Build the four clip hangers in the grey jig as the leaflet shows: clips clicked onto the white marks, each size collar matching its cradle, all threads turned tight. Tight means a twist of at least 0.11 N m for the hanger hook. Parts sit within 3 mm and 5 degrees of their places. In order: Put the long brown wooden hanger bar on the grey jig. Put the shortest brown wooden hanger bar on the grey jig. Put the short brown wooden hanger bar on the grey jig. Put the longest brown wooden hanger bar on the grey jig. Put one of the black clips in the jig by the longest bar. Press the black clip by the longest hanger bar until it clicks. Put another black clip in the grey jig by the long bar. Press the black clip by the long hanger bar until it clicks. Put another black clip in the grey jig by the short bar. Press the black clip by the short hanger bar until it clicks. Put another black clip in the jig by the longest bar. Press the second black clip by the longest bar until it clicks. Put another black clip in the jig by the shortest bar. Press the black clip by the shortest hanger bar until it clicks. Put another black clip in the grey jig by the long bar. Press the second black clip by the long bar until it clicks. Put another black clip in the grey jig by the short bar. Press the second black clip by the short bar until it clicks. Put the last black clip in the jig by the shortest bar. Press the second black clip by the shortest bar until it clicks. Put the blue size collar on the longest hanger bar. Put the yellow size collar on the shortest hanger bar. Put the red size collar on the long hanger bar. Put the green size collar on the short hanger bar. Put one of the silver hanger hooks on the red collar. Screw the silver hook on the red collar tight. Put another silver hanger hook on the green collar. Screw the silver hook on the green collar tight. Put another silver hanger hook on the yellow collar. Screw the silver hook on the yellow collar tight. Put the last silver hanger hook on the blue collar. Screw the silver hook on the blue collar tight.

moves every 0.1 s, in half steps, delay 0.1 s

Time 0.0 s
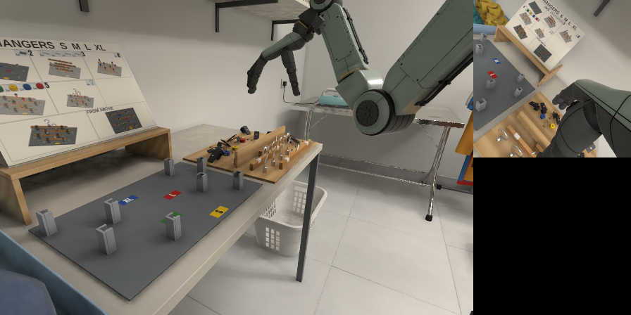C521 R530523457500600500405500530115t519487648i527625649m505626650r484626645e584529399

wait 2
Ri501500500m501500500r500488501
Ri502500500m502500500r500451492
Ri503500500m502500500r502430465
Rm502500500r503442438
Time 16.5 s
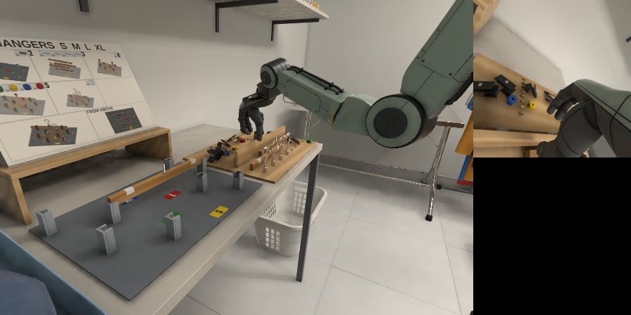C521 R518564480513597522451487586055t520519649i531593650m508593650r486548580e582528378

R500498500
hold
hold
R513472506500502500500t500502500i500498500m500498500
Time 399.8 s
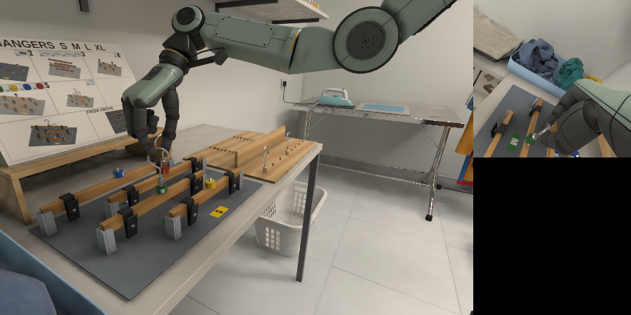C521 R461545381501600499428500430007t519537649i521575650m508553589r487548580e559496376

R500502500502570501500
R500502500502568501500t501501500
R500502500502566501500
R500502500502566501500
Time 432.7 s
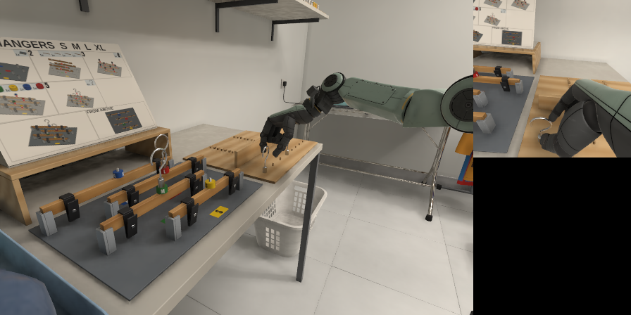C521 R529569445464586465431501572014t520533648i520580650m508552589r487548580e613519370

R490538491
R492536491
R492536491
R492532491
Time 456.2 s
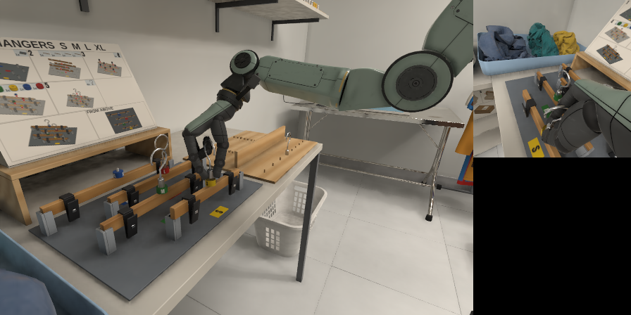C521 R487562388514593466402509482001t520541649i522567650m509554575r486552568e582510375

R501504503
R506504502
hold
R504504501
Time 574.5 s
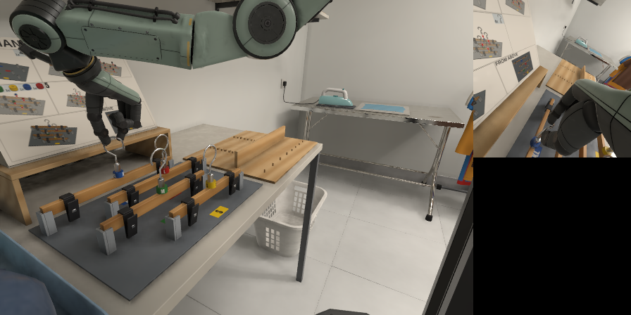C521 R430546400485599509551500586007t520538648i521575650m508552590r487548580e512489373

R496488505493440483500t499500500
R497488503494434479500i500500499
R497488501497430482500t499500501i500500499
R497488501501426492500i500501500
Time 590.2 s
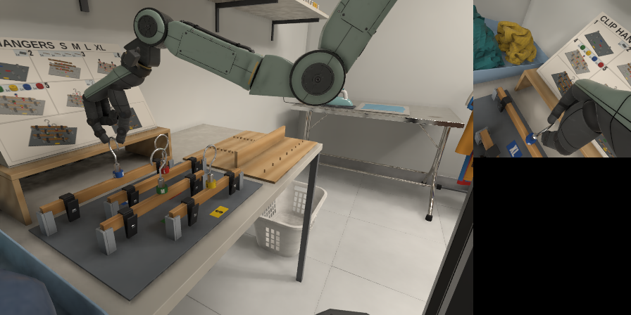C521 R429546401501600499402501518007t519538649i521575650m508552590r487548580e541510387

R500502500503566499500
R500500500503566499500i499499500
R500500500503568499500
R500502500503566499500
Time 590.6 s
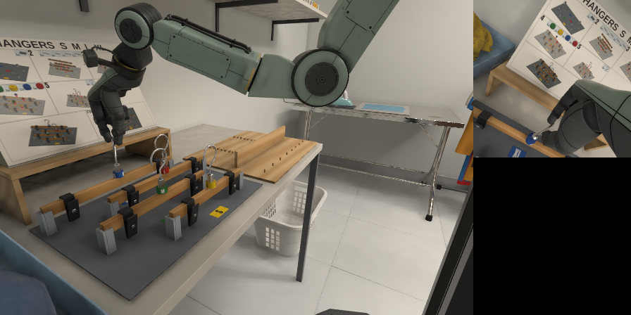C521 R429546401500600499423500564006t519538649i521574650m508552590r487548580e539509382

R500500500501556498500
R500502500501546498500
R500502500500540500500
R500502500500540500500
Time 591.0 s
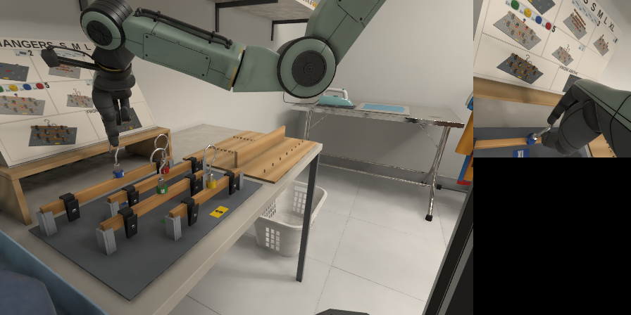C521 R429546401500600500457500590007t518537649i521574650m508552590r487548580e531505378

R500502500501540498500i499501500
R500502500501542498500t503502499
R500502500501542498500
R500502500501540498500t504503499i499501499
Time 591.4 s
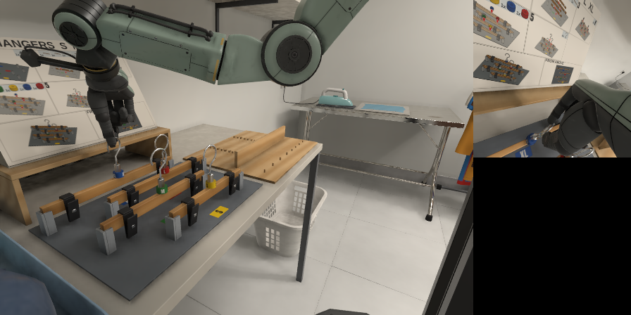C521 R429546401500600500487500599008t517537649i521574650m508552590r487548580e523499376

R500502500500540500500t505504500
R500502500500536500500t506504500
R500502500501520498500
Rt507504500
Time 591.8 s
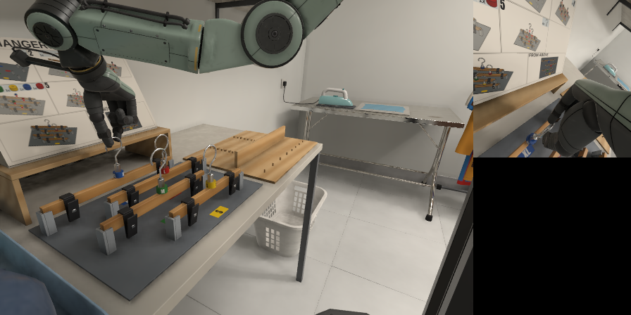C521 R429546401500600500516500599008t517537649i521575649m508552590r487548580e515492375

Rt508505500
Ri499499501
R501502503500496500500t509500500i499504501
R501502503500482500500t509498499i499505500
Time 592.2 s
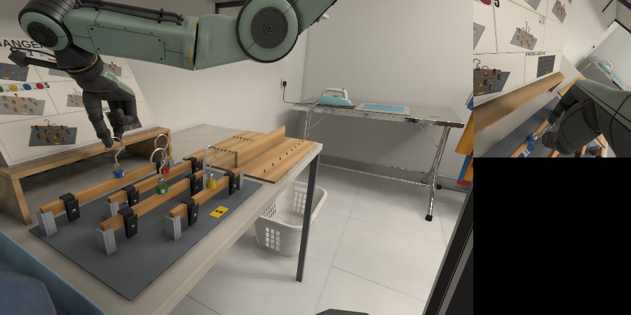C521 R429546401501600500519500598008t517537649i521575650m508552590r487548580e513491375

R499504502500468500500i498506500
R500502500500456500500t506498499
R500500500499448502500t502498500
R500500500499444502500t498498501i500499500
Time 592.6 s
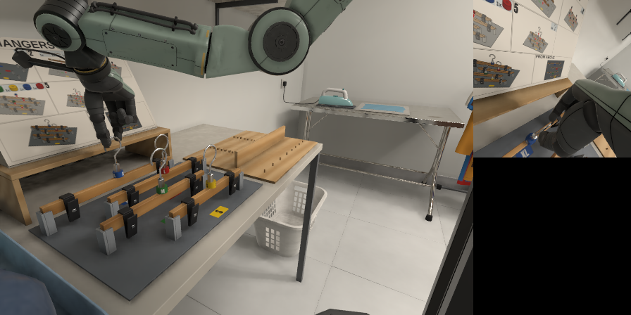C521 R429547401501600500497500600013t525535648i520581650m508552590r487548580e520497375

R500498500500452500500t494499501
R500498500500474500500
R500500500499492502500i500499500
R500502500
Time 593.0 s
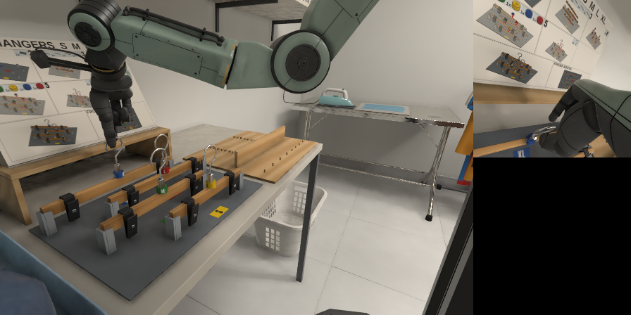C521 R429546401501600500465500593014t521533649i520580650m508552590r487548580e529503377

Rt499500500
R500490500500496500500t499498500i500501500
R500462500500486500500t499495500i499505500
R510442501500474500500t500491500i499508500
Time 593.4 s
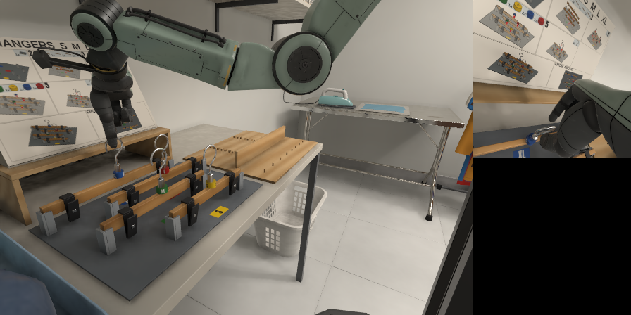C521 R429546401500600500463500593014t520533649i520580650m508552590r487548580e529504377

R540450506504466499500t500490500i499510500
R568468511507460498500t500489500i500511500
R584478514508456496500t500489500i500511500
R598484516510452495500t500489500i500511500
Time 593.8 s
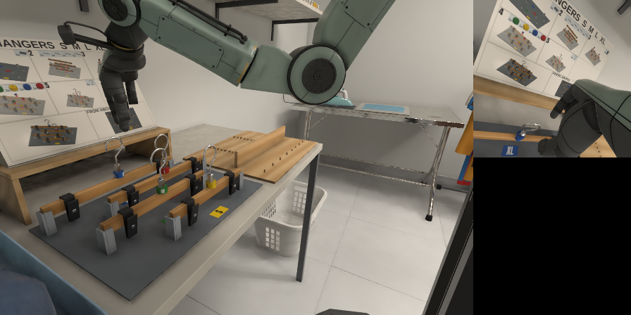C521 R437535402500600503441498581031t519522649i519591651m508552590r487548580e539509379

R608488518511450493500t500489500i500510500
R612488519511448491500t500489499i500510499
R613488519512446489500t500489499i500510499
R615488520510446488500t500489500i500511500
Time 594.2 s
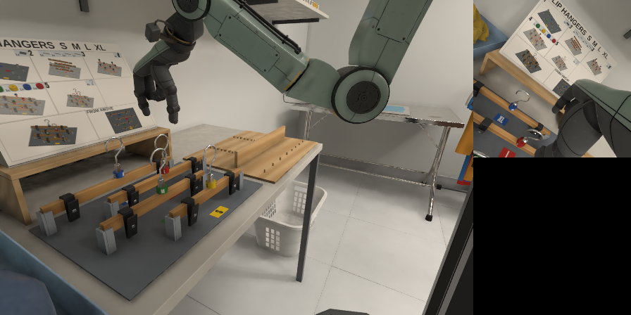C521 R460532406502599512415495553052t519508649i519605650m508552590r487548580e562518381

R606490517510450488500t500489500i500510500
R586492513508460488500t500489500i500510499
R558496510505474491500t500490499i500509498
R526498504502488494500
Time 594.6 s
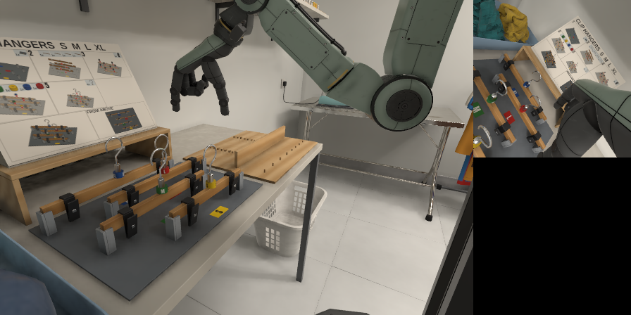C521 R482529410503598521402499518074t519493649i519619650m508552590r487548580e580520381

hold
R500502500
hold
hold
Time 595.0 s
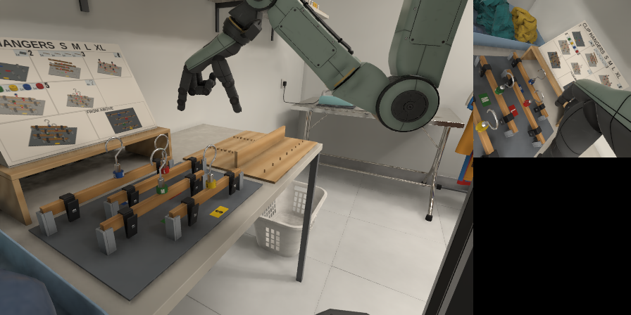C521 R485529410504598522401501513083t519487647i519625648m508552590r487548580e582521381

hold
hold
hold
hold
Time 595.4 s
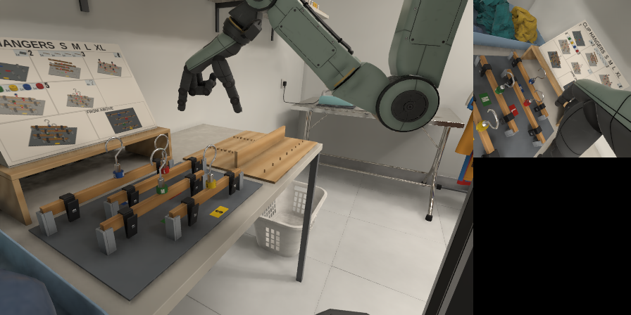C521 R486529410504598521401501513083t519487647i519625648m508552590r487548580e582521381

hold
hold
hold
hold
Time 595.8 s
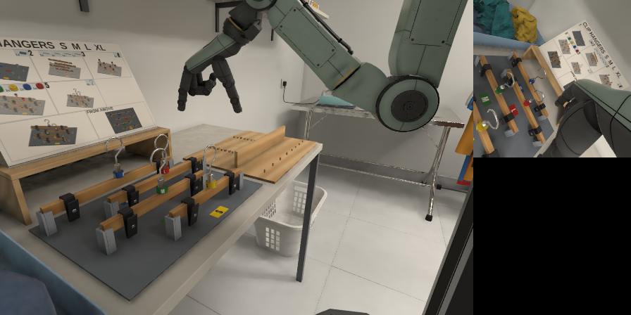C521 R486529410504598521401501513083t519487647i519625648m508552590r487548580e582521381

hold
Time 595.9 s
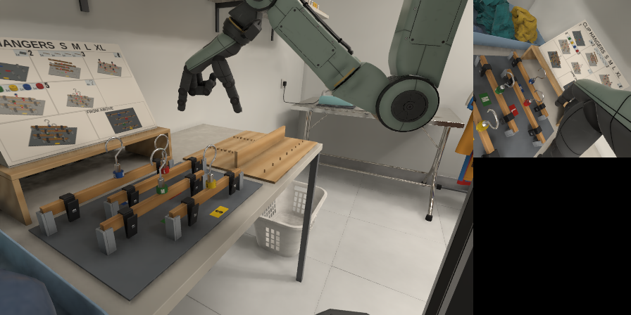C521 R486529410504598521401501513083t519487647i519625648m508552590r487548580e582521381

hold
hold
hold
hold
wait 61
done
